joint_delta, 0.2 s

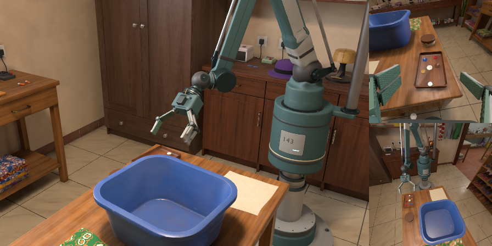R joints 40 29 162 39 49 -43, 701 -373 76, 80 -5 -59, -15 -98 -11, 164. Torso joints 88. Camera 1846 380 760, -79 -46 -41, -51 86 1

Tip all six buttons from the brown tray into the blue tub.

R484539505486498516500
